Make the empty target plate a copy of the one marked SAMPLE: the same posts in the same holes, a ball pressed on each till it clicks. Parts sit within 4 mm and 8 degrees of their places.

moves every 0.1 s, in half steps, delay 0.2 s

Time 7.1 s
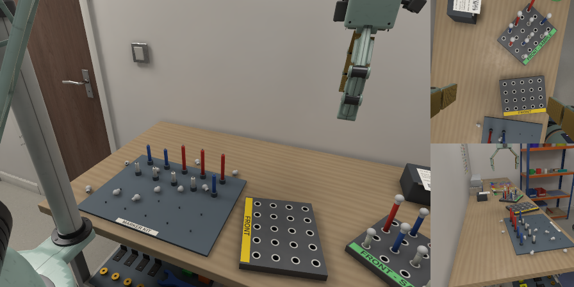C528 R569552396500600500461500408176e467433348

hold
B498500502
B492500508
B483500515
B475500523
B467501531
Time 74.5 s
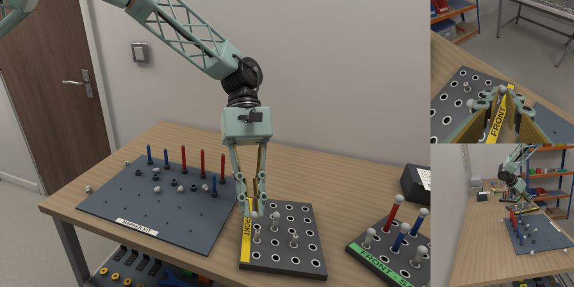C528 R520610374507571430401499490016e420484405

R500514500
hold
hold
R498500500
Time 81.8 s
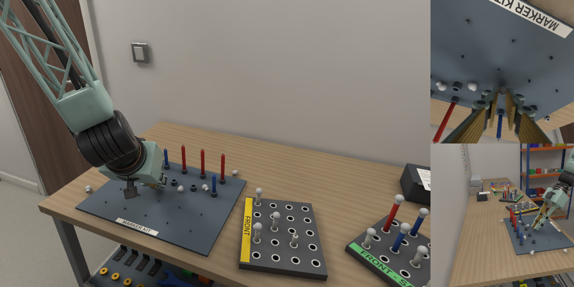C528 R453620416508579561401501511016e391449366

R581474458463482490500
R588486453460482487500
R592492454456484486500
R590490454456484486500
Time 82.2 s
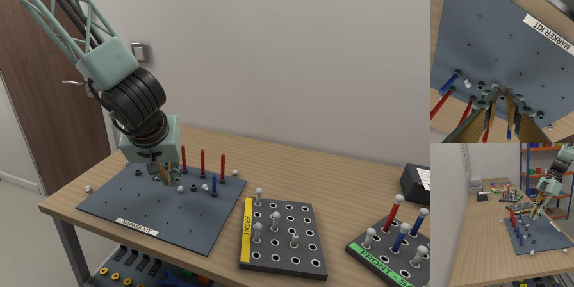C528 R468613407505591542400507496016e388446370

R590490454454482484500
R588490453454482484500
R589490456454482484500
R592490454454482484500
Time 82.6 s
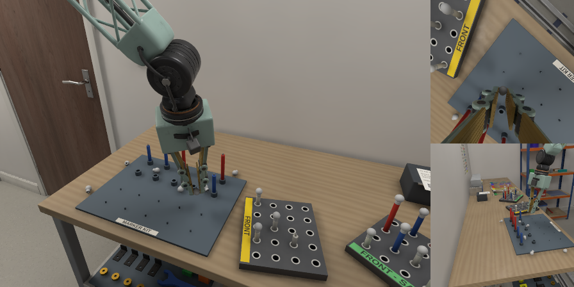C528 R485611398508598518402511481016e390448375

R594490451453482482500
R597490447451480481500
R601488448447478480500
R605488447445478482500
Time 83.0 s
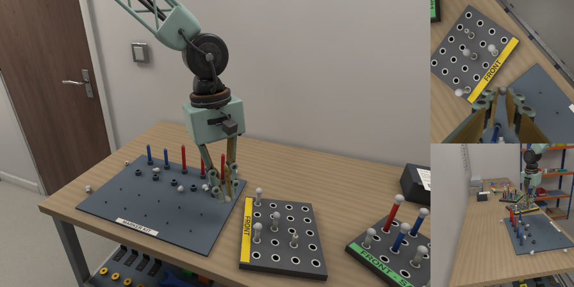C528 R508608386518597486408511461016e399456384

R608486445445478480500
R603494446451480481500
R592504454459482483500
R569520466472488486500
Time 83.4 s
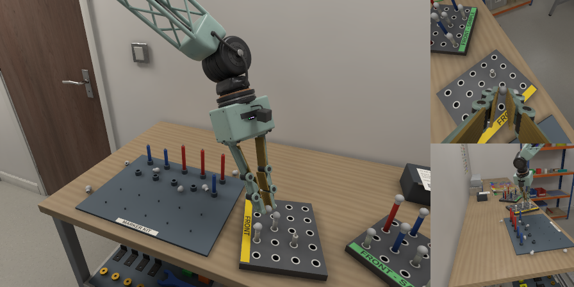C528 R527606375529587461416504446016e406463389

R539534480486494491500
R516532491
R504524499
R500512502498498498500
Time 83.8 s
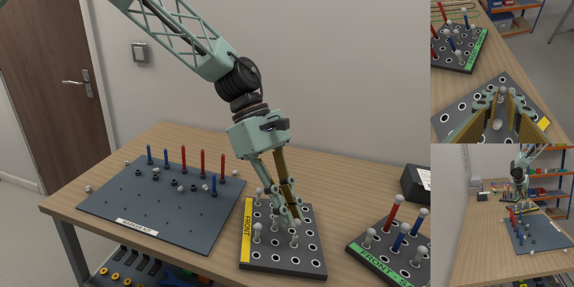C528 R540610369537578450420499441016e415474393

R500506502
hold
hold
hold
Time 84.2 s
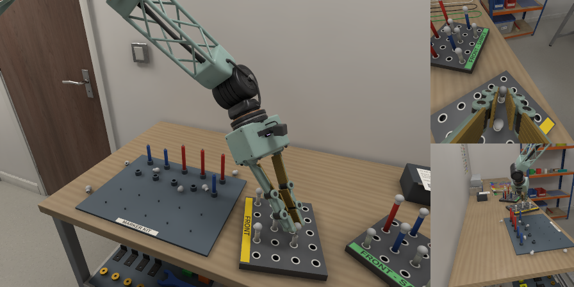C528 R540613369538577449420500440016e416475393

R500502498
R500506498
R500510498
R500510500
R500510500
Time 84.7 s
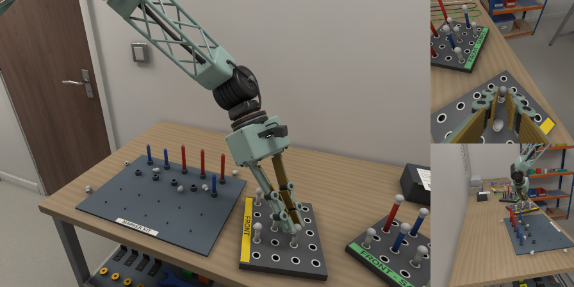C528 R540614369538577449420500440016e417476393

R500512500
R500512500
R500512500
R498514500
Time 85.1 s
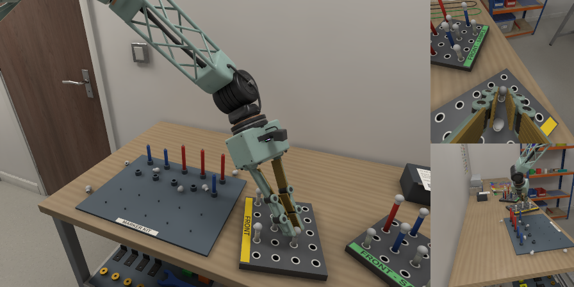C528 R540616369538577449420500440016e418477393

hold
hold
hold
R500502500500500500500
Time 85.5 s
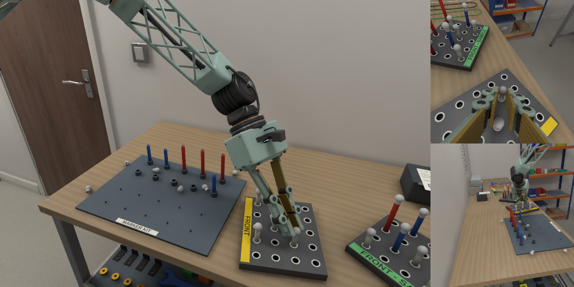C528 R540616369539576449420500440016e418477394

hold
hold
hold
R500500500500500500500
hold
